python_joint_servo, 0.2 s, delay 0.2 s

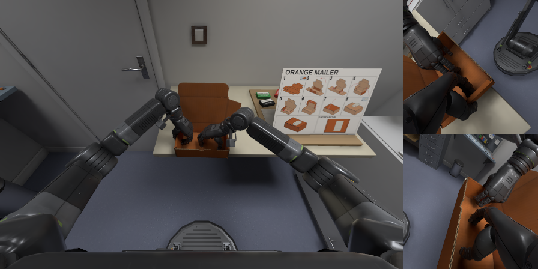R joints 48 29 -57 93 68 -65 -24, 459 -39 897, 1 1 -100, 30 95 1, 63, tips 15 8 124, 23 86 125, 6 86 125, -10 41 65, -22 39 59. L joints 56 20 -52 79 64 -96 -55, 482 106 912, 7 38 -92, 18 91 38, 16, tips 16 -33 122, 23 -65 124, 6 -63 122, -10 -42 59, -21 -41 53. Torso joints 358. Base. Camera 69 0 1445, 64 0 -77, 0 -100 0
right.servo_j([0.845, 0.500, -0.989, 1.631, 1.192, -1.141, -0.416])
right.gripper.move(0.063)
right.move_thumb(0.015, 0.008, 0.124)
right.move_index(0.023, 0.086, 0.125)
right.move_middle(0.006, 0.086, 0.125)
right.move_ring(-0.010, 0.041, 0.065)
right.move_little(-0.022, 0.039, 0.059)
left.servo_j([0.969, 0.343, -0.913, 1.386, 1.126, -1.678, -0.961])
left.gripper.move(0.016)
left.move_thumb(0.016, -0.033, 0.122)
left.move_index(0.023, -0.065, 0.124)
left.move_middle(0.006, -0.063, 0.122)
left.move_ring(-0.010, -0.042, 0.059)
left.move_little(-0.021, -0.041, 0.053)
torso.move(0.358)
base.move(0.000, 0.000, 0.000)

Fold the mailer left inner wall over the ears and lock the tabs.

right.servo_j([0.836, 0.501, -0.993, 1.622, 1.198, -1.137, -0.429])
right.gripper.move(0.062)
right.move_middle(0.006, 0.086, 0.126)
right.move_little(-0.021, 0.039, 0.059)
left.servo_j([0.988, 0.318, -0.964, 1.370, 1.069, -1.703, -0.933])
left.gripper.move(0.000)
left.move_thumb(0.019, -0.060, 0.112)
left.move_index(0.022, -0.052, 0.121)
left.move_middle(0.006, -0.053, 0.120)
left.move_ring(-0.011, -0.042, 0.058)
